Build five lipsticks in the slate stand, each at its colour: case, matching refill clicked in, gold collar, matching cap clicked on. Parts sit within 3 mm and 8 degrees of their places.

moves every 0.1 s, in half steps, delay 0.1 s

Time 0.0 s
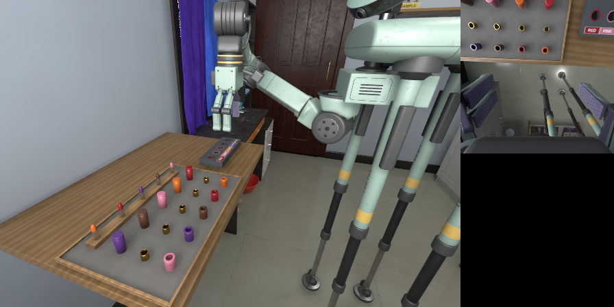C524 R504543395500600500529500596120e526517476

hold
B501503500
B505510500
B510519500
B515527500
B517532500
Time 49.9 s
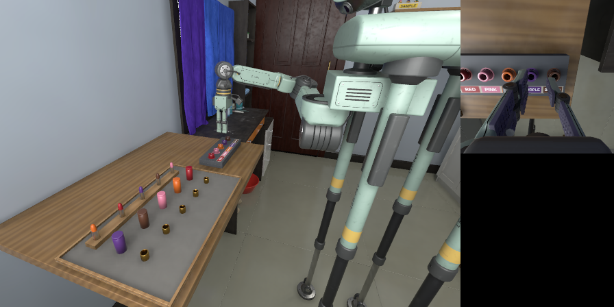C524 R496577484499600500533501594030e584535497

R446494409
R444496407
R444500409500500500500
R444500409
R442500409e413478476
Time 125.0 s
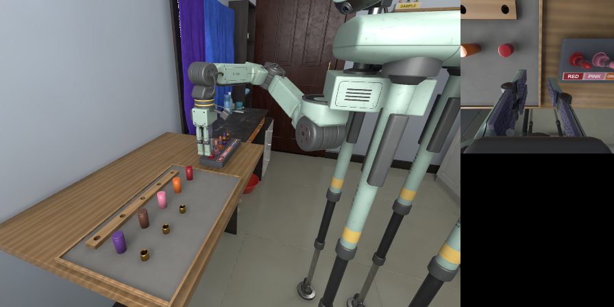C524 R483576419501600500533500594033e542522487

R473522395e404506455
R475520399500500502500e400524451
R475522397e405518443
R475522399
R475522399
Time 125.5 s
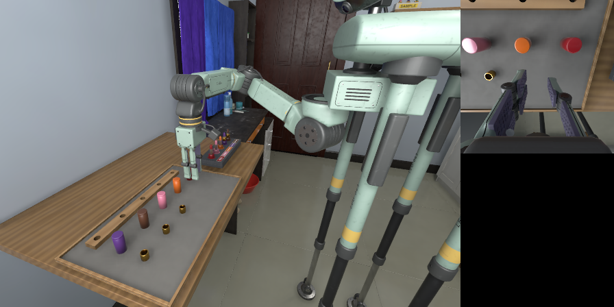C524 R476582391501600500533499594033e516524472

R475524403
R478524417
R485524441
R491522470
R495512488
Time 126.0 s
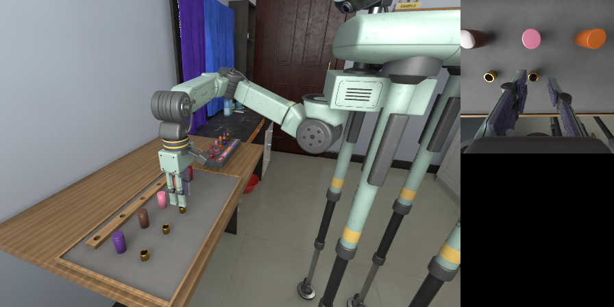C524 R472589372501600500533500594033e502525456

hold
R500500500
hold
R500502502
R500512502
R500524500
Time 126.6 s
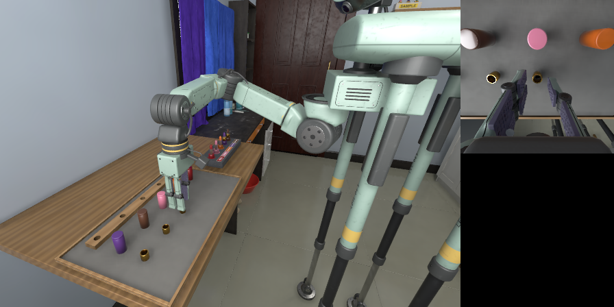C524 R471590371500600500533500594033e502526456

R500528500
R500526500
R500518500
hold
hold
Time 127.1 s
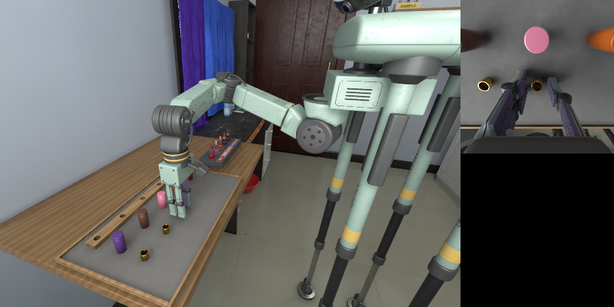C524 R471596371500600500533500594033e501529457

hold
R500500500500500500477
hold
hold
hold
hold
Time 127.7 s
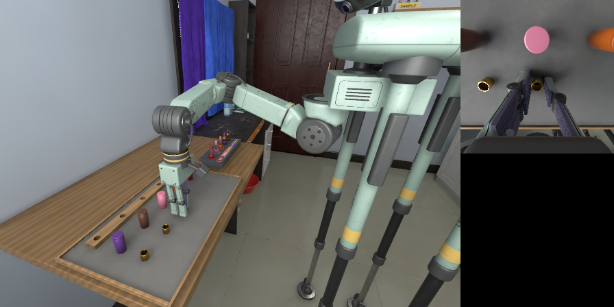C524 R471596371500600500533500594017e501529457

hold
R500500500500500500493
R500500500500500500504
hold
hold
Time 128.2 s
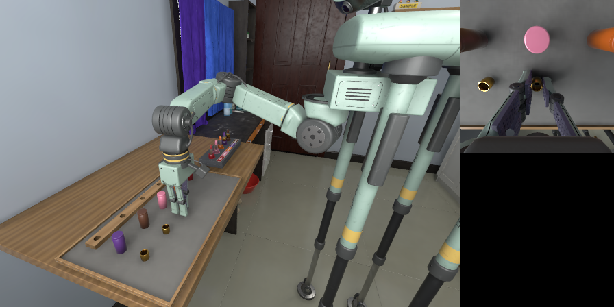C524 R471596371500600500533500594016e501529457

R500492502
R500478504
R505468520
R512464549
R518464577
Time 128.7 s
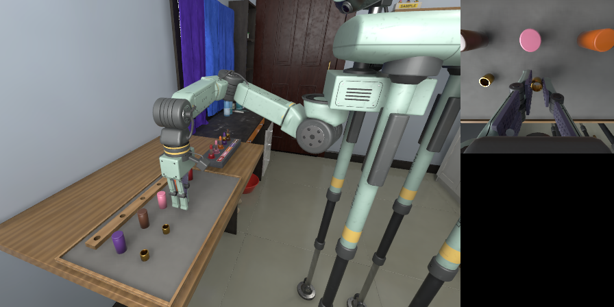C524 R472591374500600500533500594016e503527458

R522468593
R523472597
R525472599
R525472601
R523472599
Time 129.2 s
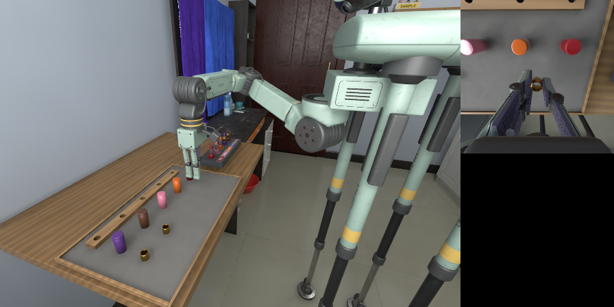C524 R479582403499600499533501594016e526526480

R523472601
R523474601e586504542
R523474601
R523474601
R523476603
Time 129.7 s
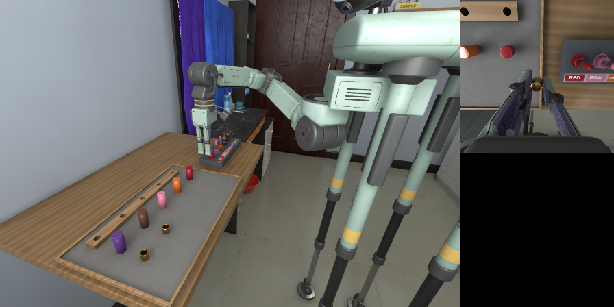C524 R484575427500600499533501594016e545528490

R523478603e579508520
R523478603e586482508
R525480601e582482504
R523488599e566502505
R521496597e564498501
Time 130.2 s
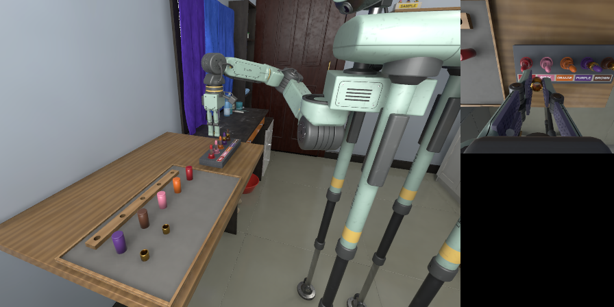C524 R491569455500600499533501594016e568528495

R518510579e554486495
R512524551e534496498
R505530526e516506501
R502526508e506510502
R502516502
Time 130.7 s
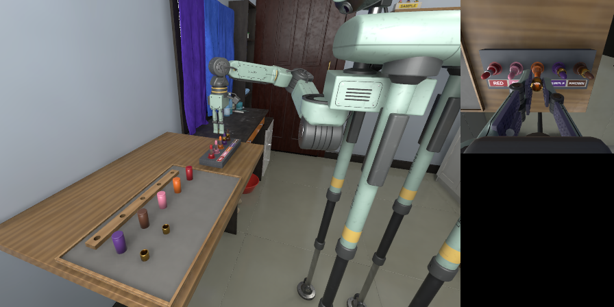C524 R494574471500600500533500594016e579528495

hold
hold
R498500498
hold
R500506500
R500514500
